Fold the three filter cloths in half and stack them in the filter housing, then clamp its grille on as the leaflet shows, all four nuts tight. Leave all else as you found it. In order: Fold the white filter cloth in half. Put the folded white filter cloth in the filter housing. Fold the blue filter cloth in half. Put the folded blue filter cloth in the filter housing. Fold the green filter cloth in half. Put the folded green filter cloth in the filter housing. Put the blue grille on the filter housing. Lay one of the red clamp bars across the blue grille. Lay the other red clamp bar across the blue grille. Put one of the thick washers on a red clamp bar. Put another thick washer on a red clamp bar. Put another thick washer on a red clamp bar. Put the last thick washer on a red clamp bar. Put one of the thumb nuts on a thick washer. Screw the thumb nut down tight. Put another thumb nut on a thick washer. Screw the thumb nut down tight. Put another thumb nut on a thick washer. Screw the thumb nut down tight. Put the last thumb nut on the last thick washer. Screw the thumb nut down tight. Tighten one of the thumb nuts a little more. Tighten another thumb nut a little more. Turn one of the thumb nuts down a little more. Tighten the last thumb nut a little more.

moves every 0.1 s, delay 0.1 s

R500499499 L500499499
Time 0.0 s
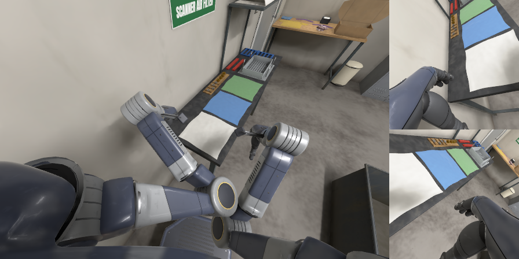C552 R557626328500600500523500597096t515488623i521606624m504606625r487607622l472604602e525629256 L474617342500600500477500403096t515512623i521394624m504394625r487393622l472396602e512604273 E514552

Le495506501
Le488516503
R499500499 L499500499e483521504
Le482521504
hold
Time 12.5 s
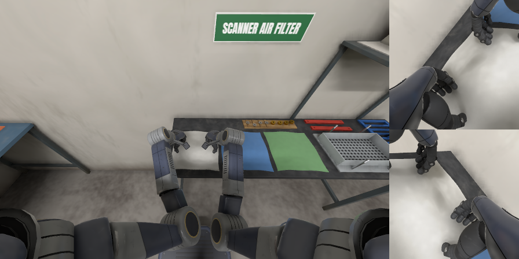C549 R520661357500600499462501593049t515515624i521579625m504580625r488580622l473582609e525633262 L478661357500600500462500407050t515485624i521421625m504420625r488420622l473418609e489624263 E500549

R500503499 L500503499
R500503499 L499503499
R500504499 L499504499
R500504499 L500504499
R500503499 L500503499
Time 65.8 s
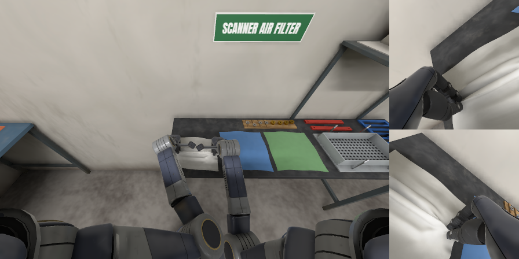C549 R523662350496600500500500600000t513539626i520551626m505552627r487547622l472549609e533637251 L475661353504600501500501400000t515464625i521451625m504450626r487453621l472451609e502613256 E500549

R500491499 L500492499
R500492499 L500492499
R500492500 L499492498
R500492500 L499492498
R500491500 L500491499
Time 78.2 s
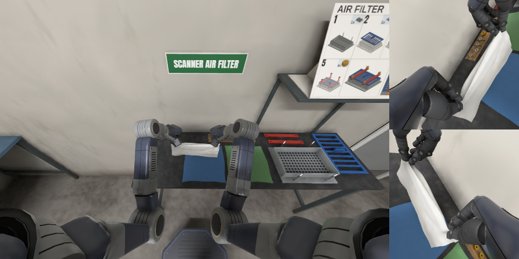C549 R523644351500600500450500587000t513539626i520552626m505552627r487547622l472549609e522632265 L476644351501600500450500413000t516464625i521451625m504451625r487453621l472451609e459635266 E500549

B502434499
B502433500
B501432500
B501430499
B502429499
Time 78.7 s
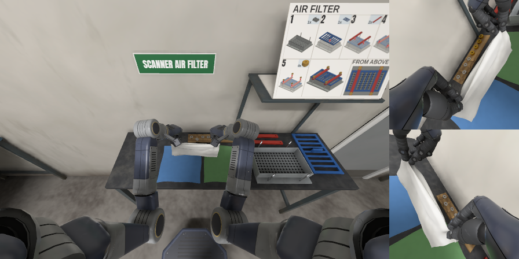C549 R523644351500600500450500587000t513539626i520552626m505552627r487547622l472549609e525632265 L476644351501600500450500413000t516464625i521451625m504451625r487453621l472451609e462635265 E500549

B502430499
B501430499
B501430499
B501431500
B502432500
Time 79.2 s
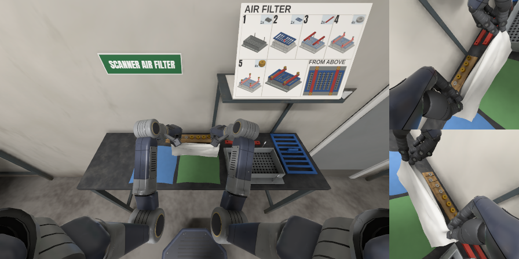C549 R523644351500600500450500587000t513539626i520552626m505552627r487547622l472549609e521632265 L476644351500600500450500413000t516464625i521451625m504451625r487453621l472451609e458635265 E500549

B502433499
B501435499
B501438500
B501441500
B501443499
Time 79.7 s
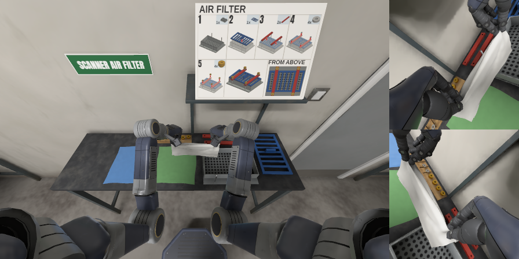C549 R523644351500600500450500587000t513539626i520552626m505552627r487547622l472549609e524632265 L476644351500600500450500413000t516464625i521451625m504451625r487453621l472451609e461635266 E500549

B501446499
B501450500
B501454500
B501457500
B501461499
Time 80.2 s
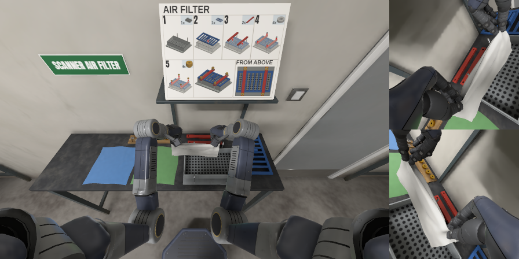C549 R523644351500600500450500587000t513539626i520552626m505552627r487547622l472549609e524632265 L476644351500600500450500413000t516464625i521451625m504451625r487453621l472451609e461635266 E500549

B501466499
B501470500
B501474500
B500479500
R499499499 B500485500
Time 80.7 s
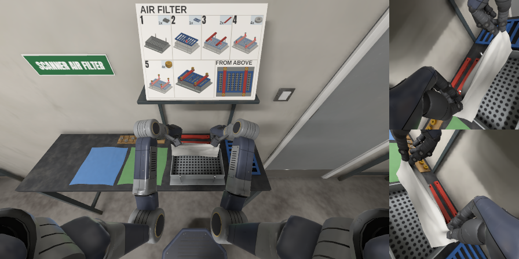C549 R523644351500600500450500587000t513539626i520552626m505552627r487547622l472549609e524632265 L475644351500600500450500413000t516464625i521451625m504451625r487453621l472451609e461635265 E500549

B500490500
B500495500
hold
hold
hold
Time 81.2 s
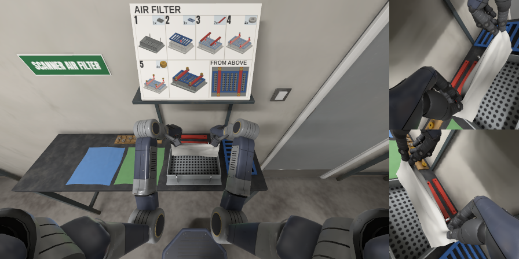C549 R523644351500600500450500587000t513539626i520552626m505552627r487547622l472549609e525632266 L476644351500600500450500413000t516464625i521451625m504451625r487453621l472451609e462635266 E500549

hold
hold
R500504503500499500500 L500504503500501500500
R499508507500498500500 L499508506
R498509509500497500500 L498510508500502500500
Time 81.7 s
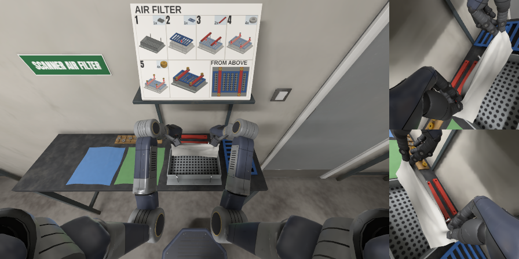C549 R523646353500600500449500586000t513539626i520552626m505552627r487547622l472549609e525631267 L475646353501600500449500414000t516464625i521451625m504451625r487453621l472451609e461635266 E500549

R498510509500497500500 L498510509
R499510509501497500500 L498510508500502500500
R499509509501497500500 L498509507500502501500
R499509508500498500500 L498509508501502501500
R499509509500498500500 L498510508501502500500
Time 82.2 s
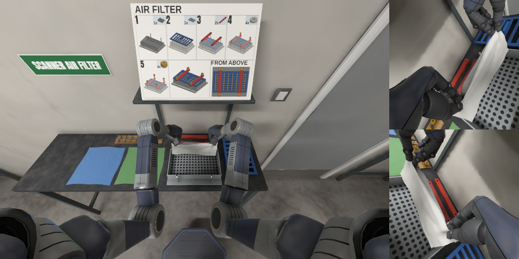C549 R522652358500600499444500583000t513539626i520552626m505552627r487547622l472549609e525630269 L475652358500600500446500416000t516464625i521451625m504451625r487453621l472451609e461634268 E500549

R499509509501497500500 L498510508500502500500
R499510509501497500500 L498509508500502500500
R500510508 L499509508
R501509507 L500509507
R500509506 L500509506
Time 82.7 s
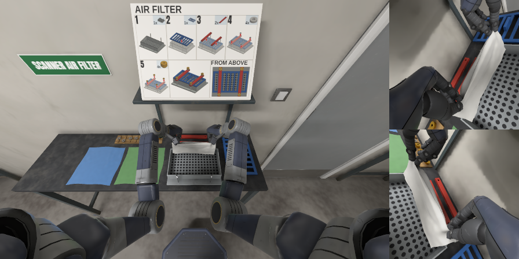C549 R521657363500600500442500581000t513539626i520552626m505552627r487547622l472549609e525629272 L474657362500600500444500417000t516464625i521451625m504451625r487453621l472451609e461633270 E500549

R500509506 L499509506
R501509506 L499509507
R501509507 L500509507
R501509507 L500510507
R501509506 L500510506
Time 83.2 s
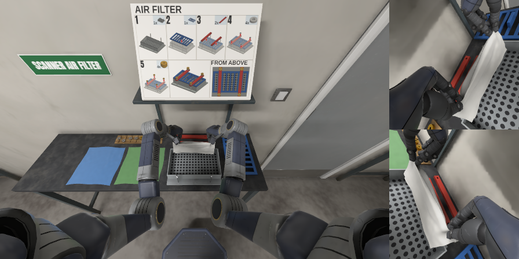C549 R521663367500600500442500581000t513539626i520552626m505552627r487547622l472549609e526628274 L474663367500600500444500417000t516464625i521451625m504451625r487453621l472451609e461632273 E500549

R501508504 L500508503
R500507501 L499507500
R500507499 L499507499
R501508499 L500507499
R501508499 L500508499
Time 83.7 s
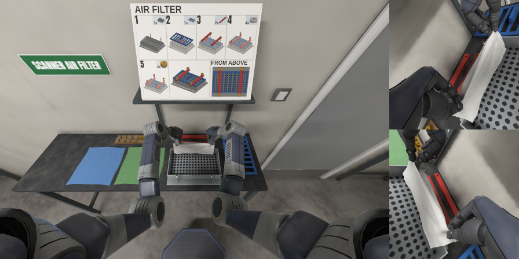C549 R521667369500600500442500581000t513539626i520552626m505552627r487547622l472549609e526628275 L474667368500600500444500417000t516464625i521451625m504451625r487453621l472451609e461632273 E500549

R501507499 L500508499
R501507499 L499507499
R501507499 L499507499
R500504499
R500501499 L500501499
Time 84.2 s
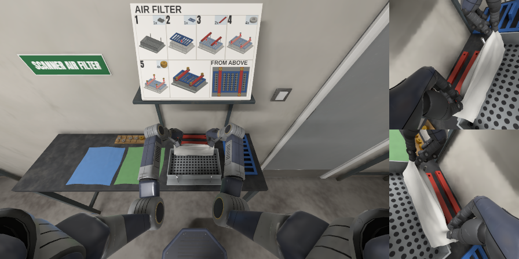C549 R521671369500600500442500581000t513539626i520552626m505552627r487547622l472549609e527629274 L474671368500600500444500417000t516464625i521450625m504451625r487453621l472451609e461632272 E500549

hold
hold
R501499499
hold
hold
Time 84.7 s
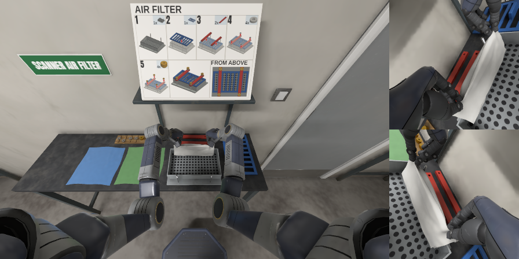C549 R521671369500600500442500581000t513539626i520552626m505552627r487547622l472549609e527629274 L474671368500600500444500417000t516464625i521451625m504451625r487453621l472451609e461632272 E500549

hold
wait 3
R500501496e497499499 L499501495
R500502492 L499503492
R501503491 L499503491
R501503491 L499503491
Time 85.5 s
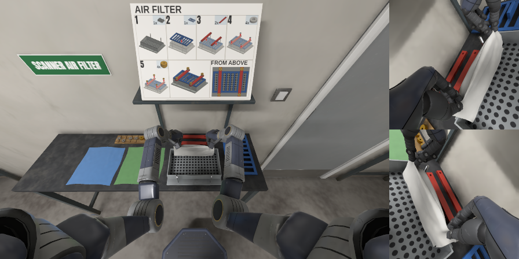C549 R521672367500600500442500581000t513539626i520552626m505552627r487547622l472549609e527630272 L474672366500600500444500417000t516464625i521450625m504451625r487453621l472451609e460633270 E500549

R501503491 L499503491
R501503491 L499504491
R501506490 L499506490
R501508489 L499508489500500501500
R501508489 L499508489
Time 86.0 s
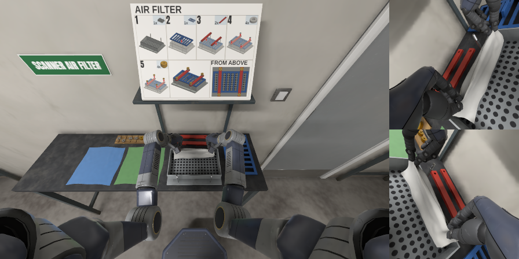C549 R521675362500600500442500581000t513539626i520552626m505552627r487547622l472549609e528632267 L474675361500600500444500417000t516464625i521450625m504451625r487453621l472451609e459635265 E500549

R501509489 L499508489
R501509489 L499509489
R501509489 L499509489
R501509489 L500509490
R501509490 L500509489
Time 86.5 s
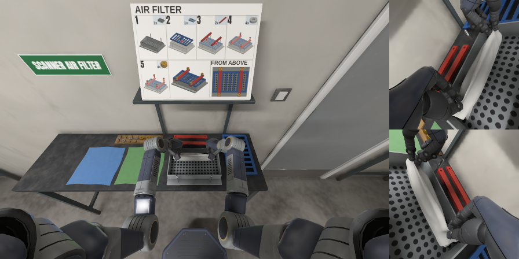C549 R521680357500600500442500581000t513539626i520552626m505552627r487547622l472549609e531634262 L474680357500600500444500417000t516464625i521450625m504451625r487453621l472451609e457637261 E500549

R501509489 L499509489
R501509489 L499509489
R501509489 L500509489
R501509489 L500509489
R502509489 L499508489
